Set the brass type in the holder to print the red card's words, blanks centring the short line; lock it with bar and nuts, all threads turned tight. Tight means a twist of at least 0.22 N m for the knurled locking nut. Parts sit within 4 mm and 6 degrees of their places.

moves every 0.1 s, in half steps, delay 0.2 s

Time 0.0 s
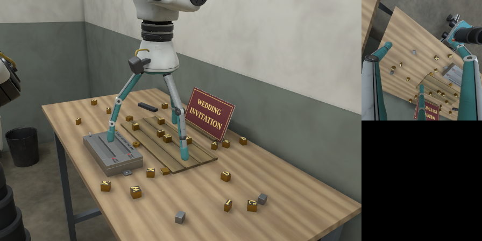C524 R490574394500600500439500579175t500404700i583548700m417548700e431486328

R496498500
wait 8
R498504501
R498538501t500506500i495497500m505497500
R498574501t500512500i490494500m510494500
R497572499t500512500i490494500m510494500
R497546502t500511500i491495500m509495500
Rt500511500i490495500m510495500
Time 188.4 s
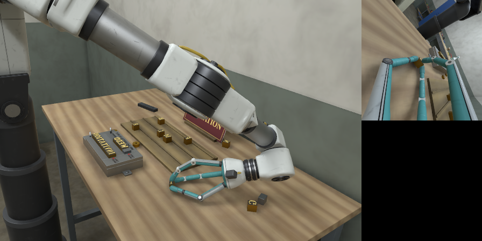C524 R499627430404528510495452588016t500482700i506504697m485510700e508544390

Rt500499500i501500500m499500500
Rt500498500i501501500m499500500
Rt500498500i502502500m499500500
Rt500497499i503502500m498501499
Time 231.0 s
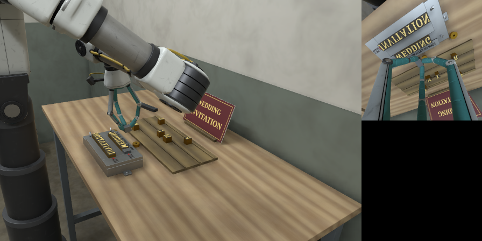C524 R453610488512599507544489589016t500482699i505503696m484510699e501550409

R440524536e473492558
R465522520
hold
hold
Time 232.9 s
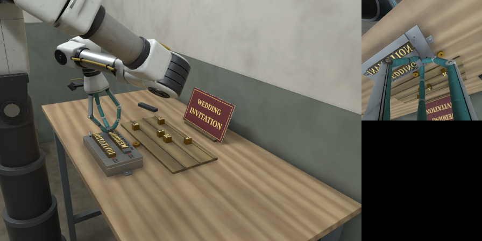C524 R438618497517598507547486587016t500482699i505503696m484510699e492549429

R494504499
R497506499497500502500
R504508502492500510500
R508508505487500520500
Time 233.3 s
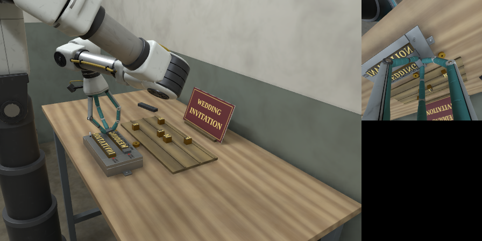C524 R438619496517598507547486587016t500483699i505503696m484510699e492549429

R509508504486500523500
R508504502488500519500t500507499m508489496
R506504501
hold
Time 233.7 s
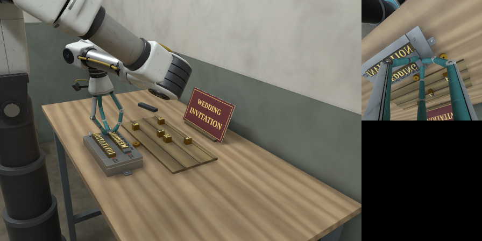C524 R438620496508600501548496588016t500483699i505503696m484510700e493549427

hold
hold
Rt500505499m506492497
R500504500t500502499m502497499
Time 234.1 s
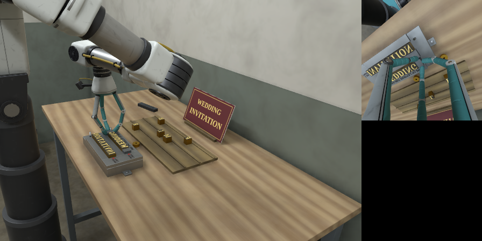C524 R439620496504600499548499588016t500483700i505503696m484510700e493549427

Rt500499500i501500500m499500500
R500502500t500498500i501501500m499500500
Rt500497500i502501500m498500500
R499498498t500497500i503502500m498501500
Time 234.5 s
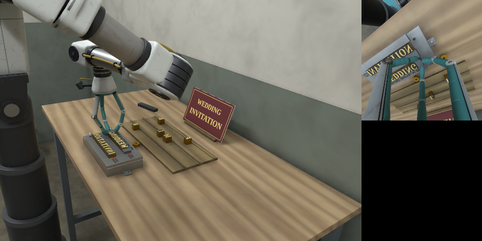C524 R439620496504600499548499588017t500482699i506503696m483512700e493549426

R499492498t500495501i504502501m496502500
R499482498t500495501i503502500
R498470501i503502501m499500500
R497462502t500500499i506504502m502498500
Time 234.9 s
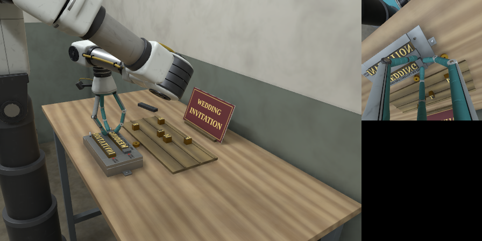C524 R439620496504600499548499588027t500477700i510506697m479513700e494549426

R497458502t500501500i507504502
R496458500i507503502
R497468499i504502501
hold
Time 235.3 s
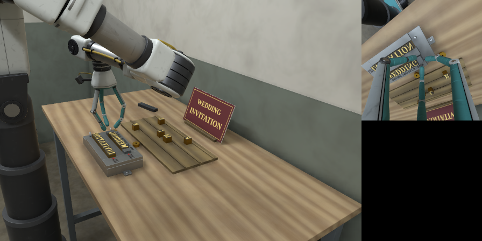C524 R439615496505600499548499588030t500477699i516509698m481512700e494547427

hold
hold
Ri501501501
hold
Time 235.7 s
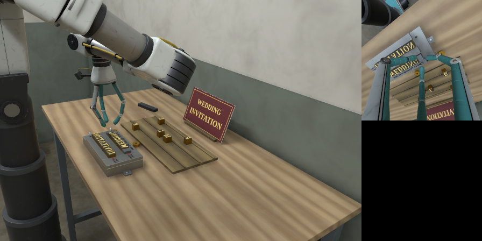C524 R439612496505600499548499588032t500477700i519511699m481512700e495546428

Ri501500500 B500502500
B499511500
B497524500
B495537500
B494548500
R489500512 B493557500
